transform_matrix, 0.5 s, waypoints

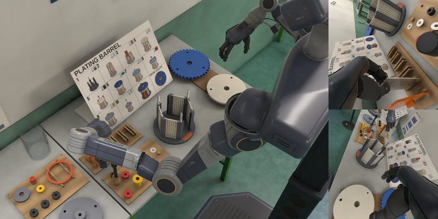R 363 -277 235, 0 0 -100, 47 88 0, 84, tips 15 -3 124, 24 96 125, 6 96 125, -10 40 66, -21 39 60. L 573 308 113, 45 -5 -89, 12 99 1, 0, tips 15 -38 125, 23 -54 125, 6 -53 126, -10 -40 62, -21 -39 56. Base. Camera -102 819 1331, 37 -50 -78, -79 -61 2
right matrix: -0.880 0.475 0.001 0.363 0.475 0.880 0.003 -0.277 0.001 0.003 -1.000 0.235; gripper: 0.084; thumb: 0.015 -0.003 0.124; index: 0.024 0.096 0.125; middle: 0.006 0.096 0.125; ring: -0.010 0.040 0.066; little: -0.021 0.039 0.060
left matrix: -0.884 0.118 0.452 0.573 0.109 0.993 -0.047 0.308 -0.455 0.007 -0.891 0.113; gripper: 0.000; thumb: 0.015 -0.038 0.125; index: 0.023 -0.054 0.125; middle: 0.006 -0.053 0.126; ring: -0.010 -0.040 0.062; little: -0.021 -0.039 0.056
base: 0.000 0.000 0.000

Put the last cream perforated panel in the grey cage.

right matrix: -0.880 0.475 0.001 0.363 0.475 0.880 0.004 -0.277 0.001 0.004 -1.000 0.235; index: 0.024 0.096 0.126; middle: 0.006 0.097 0.125
left matrix: -0.891 -0.054 0.450 0.563 -0.051 0.999 0.020 0.267 -0.451 -0.005 -0.893 0.167; thumb: 0.015 -0.046 0.122; index: 0.023 -0.052 0.124; middle: 0.006 -0.048 0.123; ring: -0.010 -0.040 0.059; little: -0.021 -0.040 0.053
